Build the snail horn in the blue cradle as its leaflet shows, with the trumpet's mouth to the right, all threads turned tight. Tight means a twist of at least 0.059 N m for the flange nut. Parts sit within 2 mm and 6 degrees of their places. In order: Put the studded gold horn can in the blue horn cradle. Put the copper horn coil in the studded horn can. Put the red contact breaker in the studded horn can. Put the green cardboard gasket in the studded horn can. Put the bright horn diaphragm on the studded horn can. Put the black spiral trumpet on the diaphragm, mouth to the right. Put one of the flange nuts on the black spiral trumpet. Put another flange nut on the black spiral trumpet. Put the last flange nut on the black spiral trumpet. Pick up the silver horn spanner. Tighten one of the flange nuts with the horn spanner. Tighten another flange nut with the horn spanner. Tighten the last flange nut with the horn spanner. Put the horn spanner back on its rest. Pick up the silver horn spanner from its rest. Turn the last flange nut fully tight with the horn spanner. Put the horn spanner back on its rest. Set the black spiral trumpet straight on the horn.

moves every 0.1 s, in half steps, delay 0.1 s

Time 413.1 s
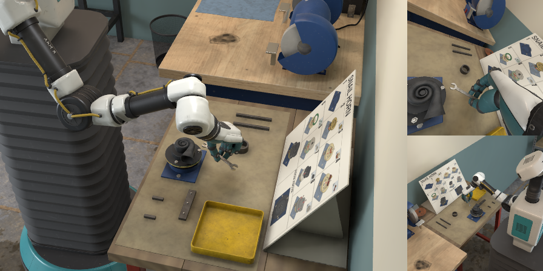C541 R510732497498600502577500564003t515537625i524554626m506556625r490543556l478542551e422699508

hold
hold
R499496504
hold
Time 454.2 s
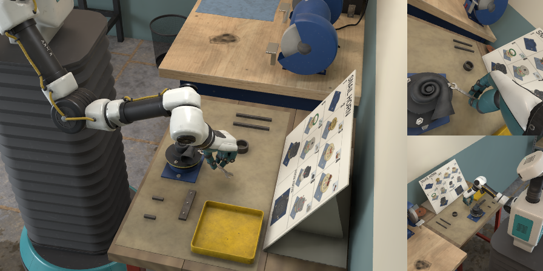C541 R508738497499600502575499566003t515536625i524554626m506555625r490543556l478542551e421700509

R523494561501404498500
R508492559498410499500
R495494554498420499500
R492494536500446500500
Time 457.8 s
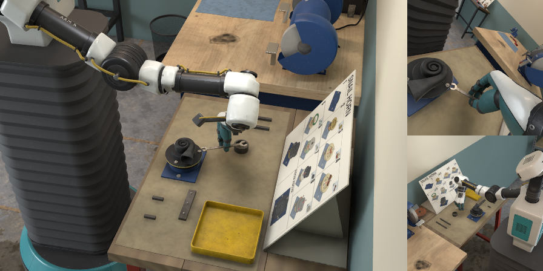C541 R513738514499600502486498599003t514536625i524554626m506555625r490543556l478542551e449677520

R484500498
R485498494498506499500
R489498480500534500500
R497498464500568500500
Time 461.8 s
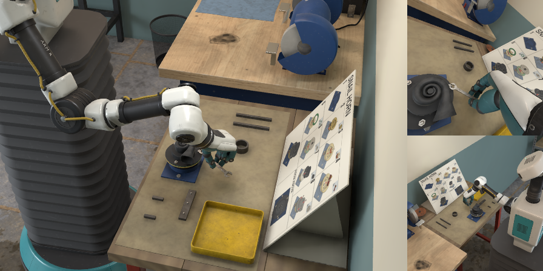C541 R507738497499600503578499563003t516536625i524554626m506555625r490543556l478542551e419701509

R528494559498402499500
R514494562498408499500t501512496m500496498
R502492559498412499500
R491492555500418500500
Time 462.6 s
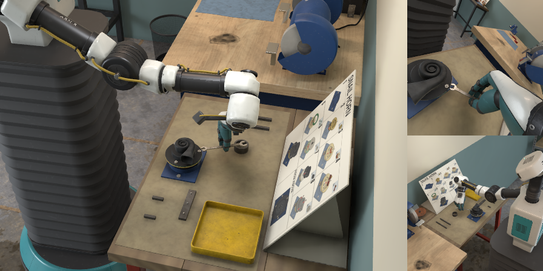C541 R513738515497600500487499599003t515536624i524554626m507555625r490543556l478542551e450676520

hold
R494500500500502500500
R488502497500504500500
R483504495
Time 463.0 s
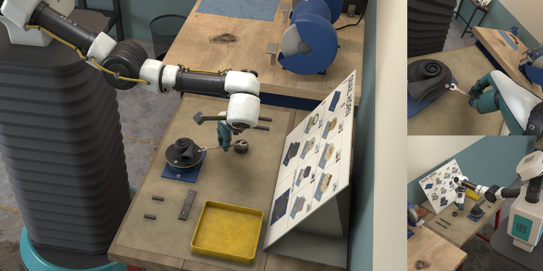C541 R512738514497600501487499599003t515536624i524554626m507555625r490543556l478542551e449677520

R484500491500508500500
R489498478500536500500
R495496464500568500500
R493498452500590500500
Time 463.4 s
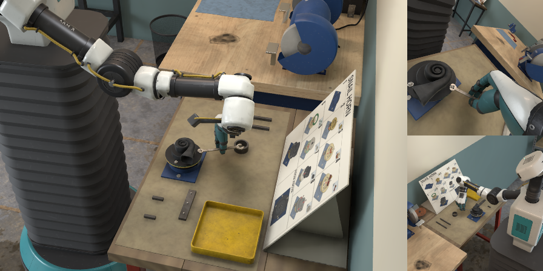C541 R511739511497600501501499600003t515536624i524554626m507555625r490543556l478542551e442686516

R488496450500594500500
R480496453500596500500
R472496458500596500500
R465498464501596498500
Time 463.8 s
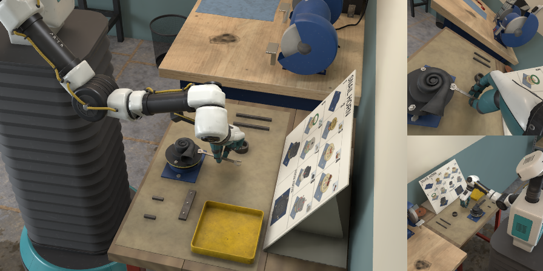C541 R509738503497600502552500586003t515536624i524554626m507555625r490543556l478542551e428696511

R464498471501590498500
R482494475501558498500
R508492486500514500500
R535492505499462502500
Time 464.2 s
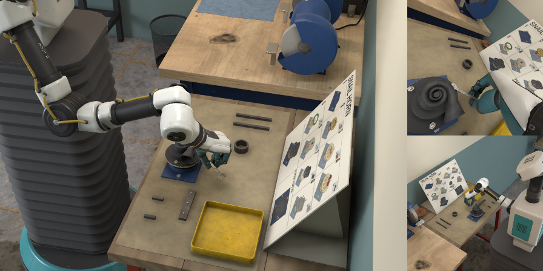C541 R503738497499600504589499546003t515536624i524554626m507555625r490543556l478542551e411706509

R549496528497422501500
R548494547498400499500
R536494560500398500500
R522494563500400500500
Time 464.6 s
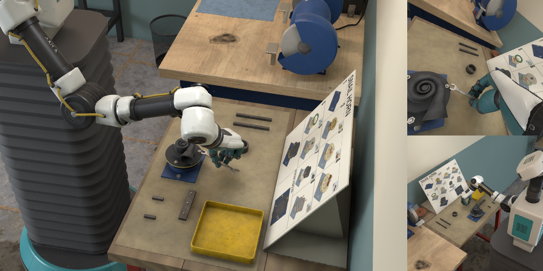C541 R511738500498600502565500576003t515536624i524554626m507555625r490543556l478542551e427697510

R508492561500408500500
R496492552501420498500t503512497m499496499
R493494534500450500500
R494496515500478500500
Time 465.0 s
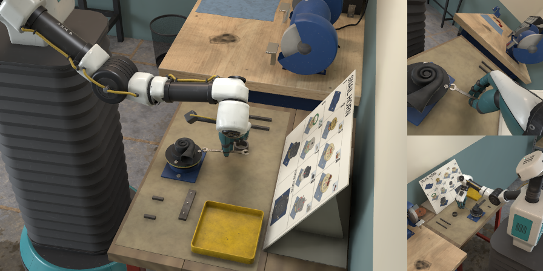C541 R514738511497600501510499599003t515536624i524554626m506556625r490543556l478542551e445682517

hold
hold
hold
R497496503500498494500
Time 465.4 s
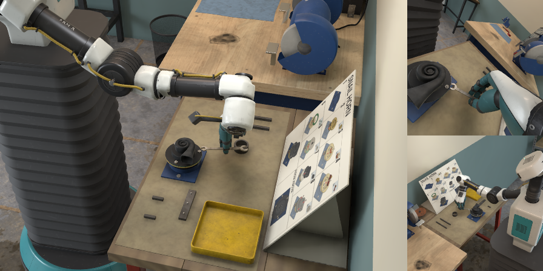C541 R513738512497600501500499600003t515536625i524554626m506556626r490543556l478542551e447679518

R495498502500498489500
R491500501499498491500
R487500499
R486500498
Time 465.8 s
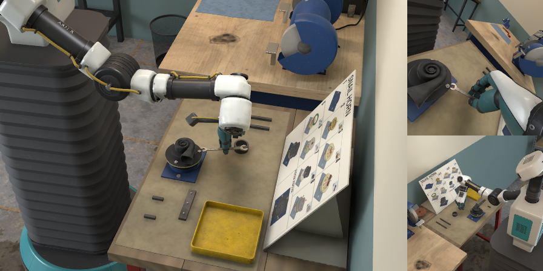C541 R513738512501600501499499600003t515536625i524554626m506556626r490543556l478542551e444683518

R483500495500506500500
R487498480500538500500
R490498461500572500500
R488496450500596500500
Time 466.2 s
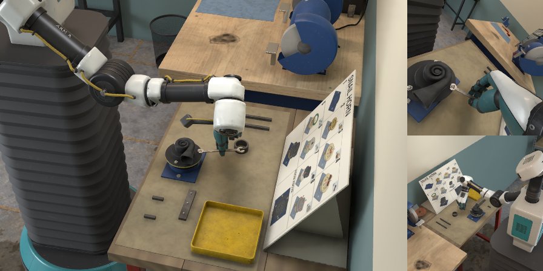C541 R511738511502600501507499600003t515536625i524554626m506556626r490543556l478542551e440688516

R481496451500602500500
R470496456501604498500
R467496463501598498500
R485494472501562498500
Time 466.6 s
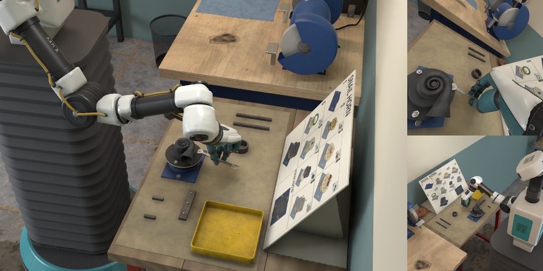C541 R507738501501600499565500576003t515536625i524554626m506555626r490543556l478542551e421701511

R510492487500516500500
R535492510500460500500t501512496
R546494536500420500500
R542494556500396500500
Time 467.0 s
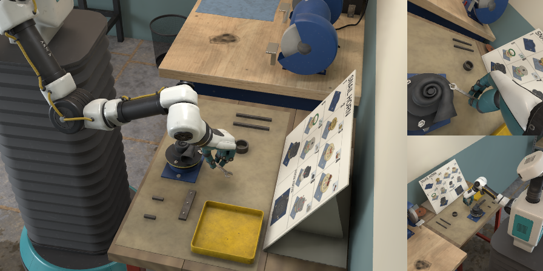C541 R509738498501600500573499568003t515536625i524554626m506555626r490543556l478542551e424699510

R528494565498394499500
R512494567498398499500
R497494561498408499500
R489494549500424500500
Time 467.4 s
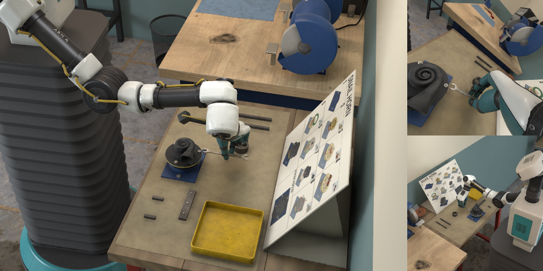C541 R514738508501600500522499597003t515536625i524554626m506556626r490543556l478542551e439688515

R489494528500454500500
hold
R497496503
R499496504500500500500
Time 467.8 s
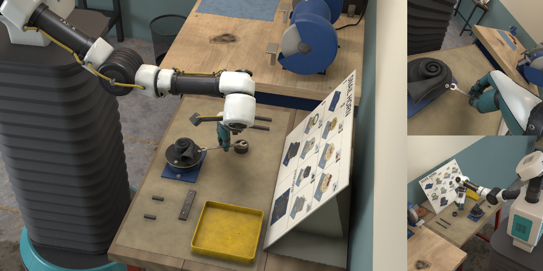C541 R513738514501600501487499599003t515536625i524554626m506556626r490543556l478542551e447680520

R499496504
hold
hold
R496498500
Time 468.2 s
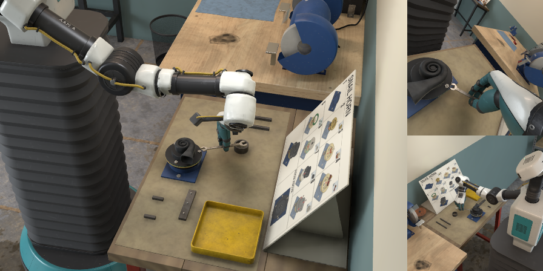C541 R513737515501600501487499599003t515536625i524554626m506556626r490543556l478542551e447680520

R490502498
R484504496
R483502495500502500500
R487498484500526500500
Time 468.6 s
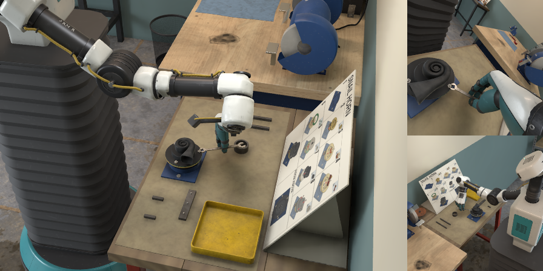C541 R511738514501600501487499599003t515536625i524554626m506556626r490543556l478542551e446681519

R495496470500558500500
R496496457500582500500i499493497m500495497
R491498453502590501500
R484498455503590499500
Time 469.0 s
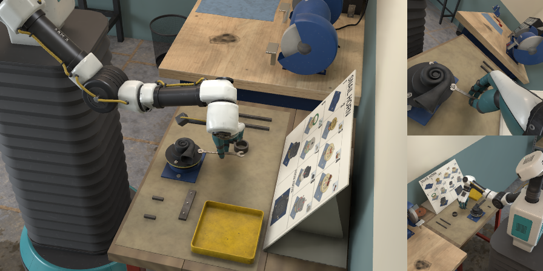C541 R510738506501600500532499595003t514536625i524553626m506555625r490543556l478542551e433693514

R479498457501592498500
R470496462500594500500
R465496469500592500500
R471496480500566500500
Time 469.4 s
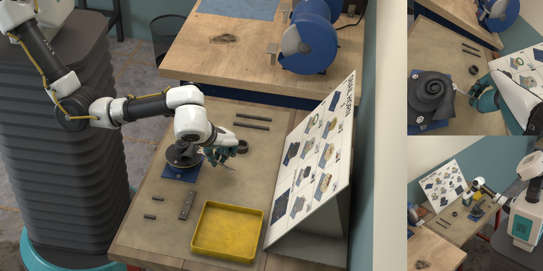C541 R505738499501600500580499560003t515536625i525554626m506555625r490543556l478542551e415704510

R484496491499534497500
R496496499498510499500
R499498502
hold
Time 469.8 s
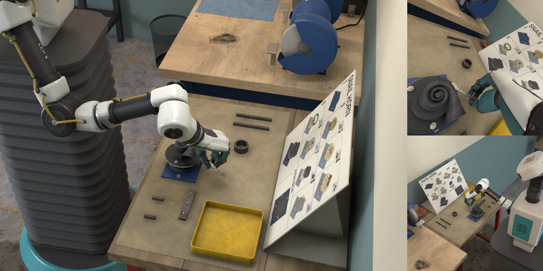C541 R503738497502600499588499547003t515536625i525554626m506555625r490543556l478542551e410707511

R502496501500498500500
R510494496500494500500
R523492496500480500500
R538492513500446500500t503512496
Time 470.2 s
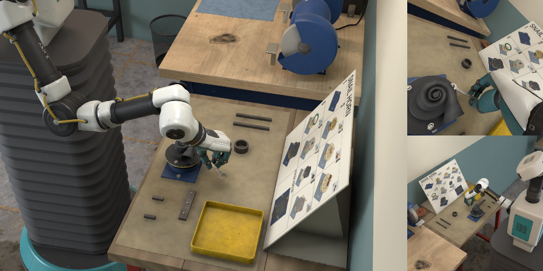C541 R505738496502600499587499549003t515536625i525554625m506555625r490543556l478542551e411706511

R548492537500414500500
R544492557500396500500
R530494566500394500500
R512494565500400500500
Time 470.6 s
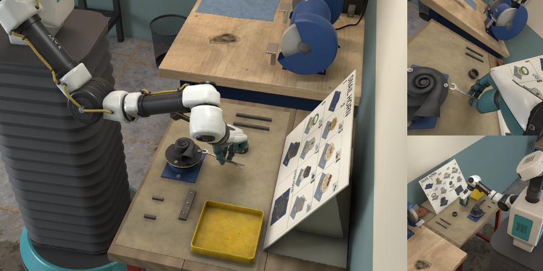C541 R513738505501600501542499591003t516536625i525554625m506555625r490543556l478542551e434692513

R499492560501408498500
R491494544498430499500
R492496525498462499500
hold
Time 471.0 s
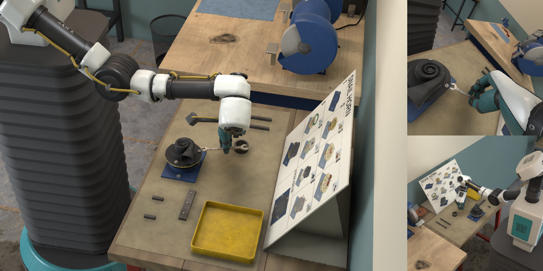C541 R513738513501600501496499600003t516536625i525554625m506555625r490543556l478542551e445682519

hold
R493500501
R489502500497500501500
R484504498
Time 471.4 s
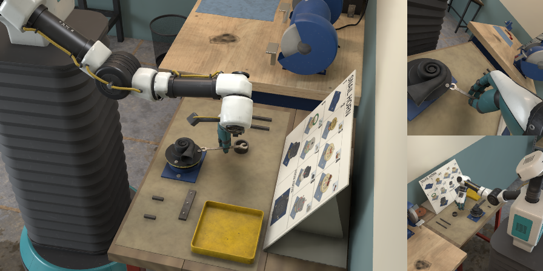C541 R513738513501600501495499600003t516536625i525554625m506555625r490543556l478542551e445682519

R483500493500506500500
R486500475500542500500
R492496456500580500500
R486496445500608500500
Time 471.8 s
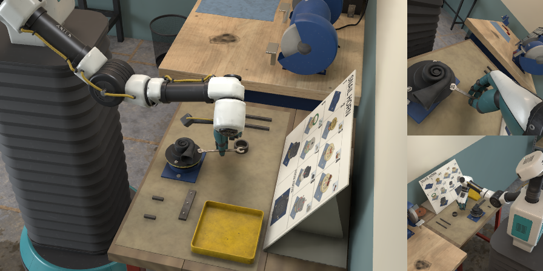C541 R511739510501600500510500599003t515536625i525554625m506555625r490543556l478542551e441687517

R477496445500614500500
R466498452500616500500
R460496460501608498500
R470496477501574498500
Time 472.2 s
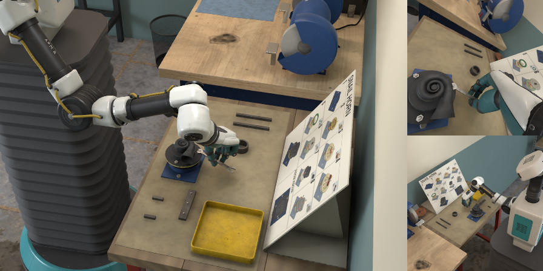C541 R506739500500600499574501567003t516536625i525554625m506555625r490543556l478542551e421701511

R484496491
hold
hold
hold
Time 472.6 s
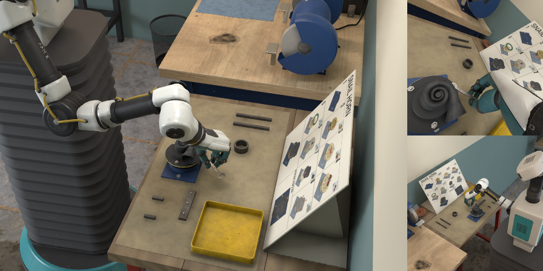C541 R503739497500600500587500548003t516536625i525554626m506555625r490543556l478542551e411706511

R499496502
R500496500
R509494495500496500500
R519492495500486500500t501513496m500496499
R537490511500454500500
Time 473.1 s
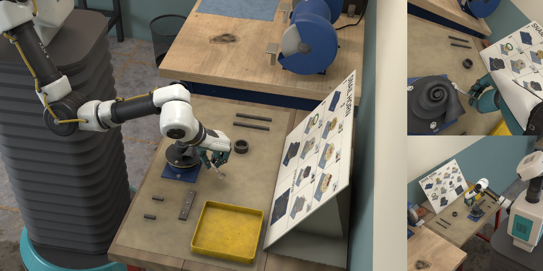C541 R504738497500600500587500550003t516536625i525554626m506555625r490543556l478542551e413705510

R547492534498418499500
R545492555498398499500
R532494565500394500500
R518494568500398500500
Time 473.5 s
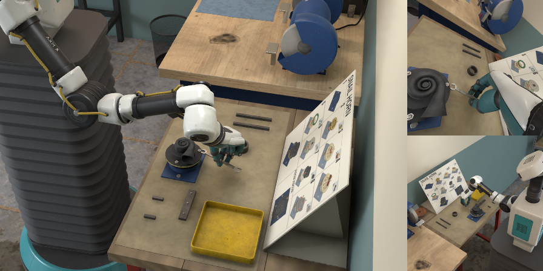C541 R512738503500600499552501586003t515537625i525554626m507556626r490543556l478542551e433693513

R503494562501406498500
R492494551501424498500
R491494529500456500500
Rt502512496m499494497
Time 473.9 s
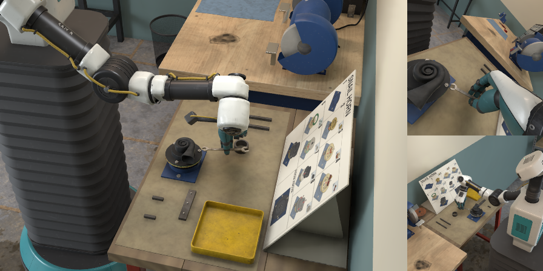C541 R514738513501600500501499600003t515537625i525554626m507556626r490543556l478542551e444683518

hold
R497498501500500500500
R497496503
hold
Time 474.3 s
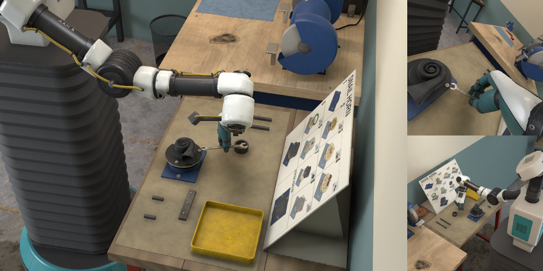C541 R513738514501600501494499600003t515537625i525554626m506556626r490543556l478542551e446681519

hold
R497498501501504498500
R496500499501508496500
R493502497501508496500
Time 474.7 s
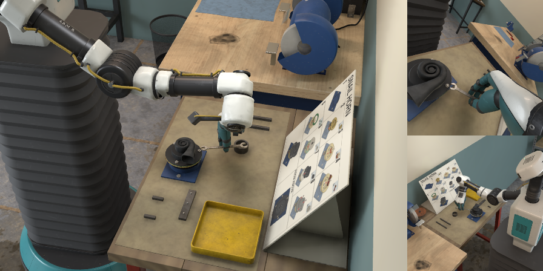C541 R513738514501600501494499600003t515537625i525554626m506556626r490543556l478542551e446682519

R490500498
R484500498
R483498493500506500500
R486500475500540500500
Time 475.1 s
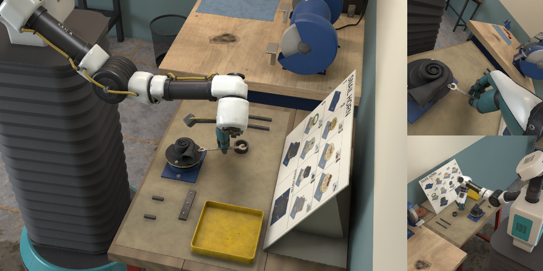C541 R511738513503600501498499600003t514537625i525554625m506556626r490543556l478542551e441686518

R491498458500580500500
R485498446500604500500
R476496447501610498500
R467496454501610498500
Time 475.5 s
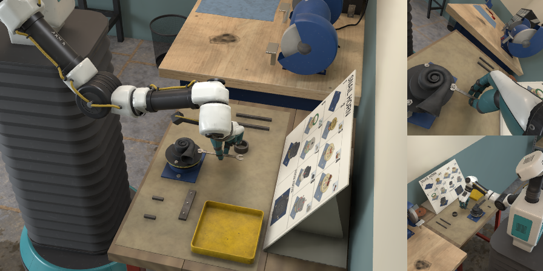C541 R510739506502600500538499592003t515537625i525554625m506556626r490543556l478542551e430696513

R461496463500606500500
R471496480500572500500
R486496492t503513496i497492497
hold
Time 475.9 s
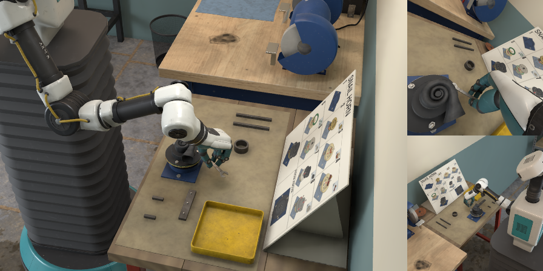C541 R504739498502600498586499551003t515537625i525554626m506555625r490543556l478542551e411707512

hold
R499498502498500499500
hold
hold
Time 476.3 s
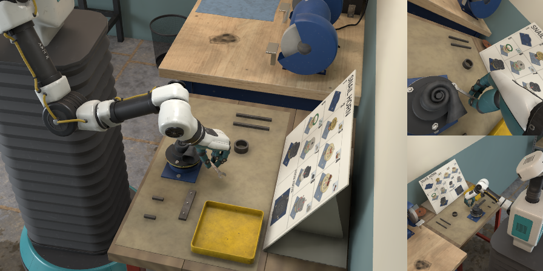C541 R504739498502600498587499548003t515536625i524554626m506555625r490543556l478542551e410707512

hold
hold
hold
hold
hold
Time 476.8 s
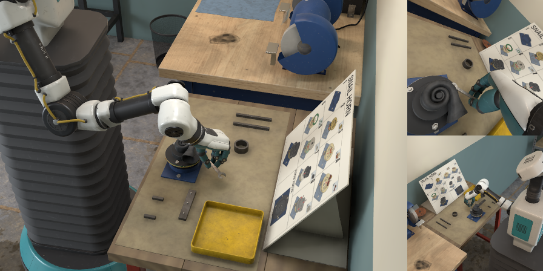C541 R503739498502600498588499548003t515536625i524554626m506555625r490543556l478542551e410707512

hold
hold
hold
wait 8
Rt501513496i499493498
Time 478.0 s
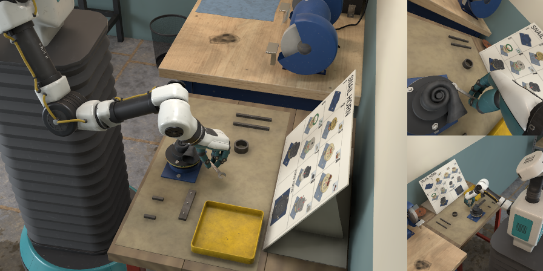C541 R503739498502600498588499548003t515537625i524554626m506555625r490543556l478542551e410707512

hold
hold
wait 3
R509494495500496500500
R520492493500486500500
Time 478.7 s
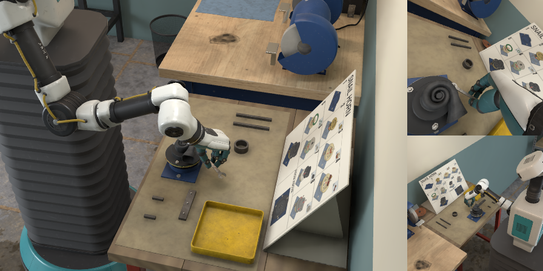C541 R504739498502600498587499549003t515537625i524554626m506555625r490543556l478542551e411707512

R536490508500454500500
R545492533500420500500
R545492555500396500500
R533494567500390500500
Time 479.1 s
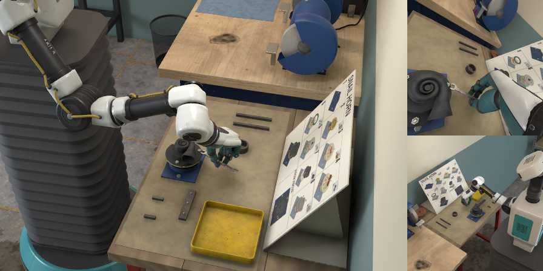C541 R511738502503600499559499581003t515536625i524554626m506555625r490543556l478542551e427698512

R517494570500394500500
R502494564501404498500
R492492546501428498500
R490494524498460499500
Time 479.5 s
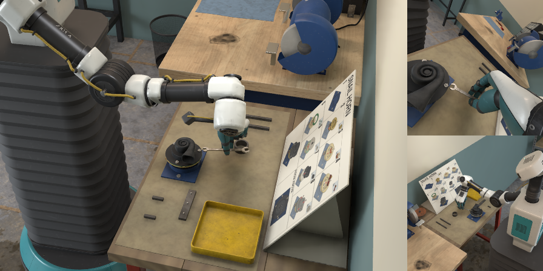C541 R514738512503600501505498600003t515536625i524554626m506555625r490543556l478542551e441687517

hold
hold
hold
R499498502500504504500
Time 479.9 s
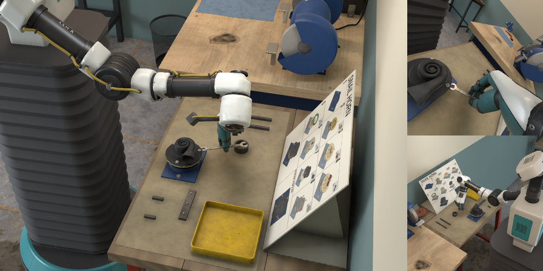C541 R513738514503600501494499600003t515536625i524554626m506555625r490543556l478542551e444683519

R497498501501504509500
R494500500
R489500500
R484502498t503513496i498492497
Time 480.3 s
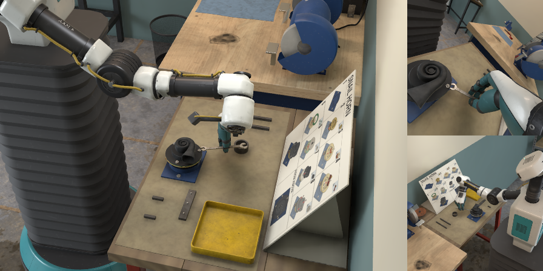C541 R513738514499600501496499600003t515536625i524554626m506555625r490543556l478542551e446681519

R483500493498508499500
R488498476498542499500
R491498458500580500500
R486496445500604500500
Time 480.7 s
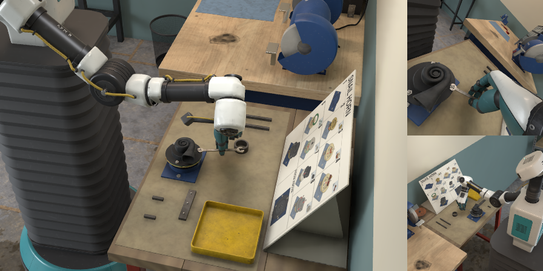C541 R510739511499600500511500599003t515536625i524553626m506555625r490543556l478542551e441686518

R477496445503612499500
R466496452501612498500
R460496460501606498500
R470496477501572498500
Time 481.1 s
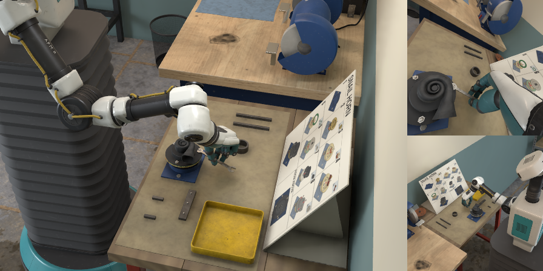C541 R506739500500600501573499568003t515536625i524554626m506555625r490543556l478542551e421701511

hold
R497498501500508500500
hold
hold
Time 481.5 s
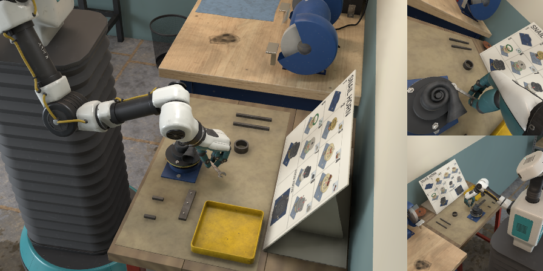C541 R504739498501600502587499549003t515536625i524554626m506555625r490543556l478542551e411706511

R508494497500496500500
R519490495500486500500
R535490510498454499500
R546492531498420499500
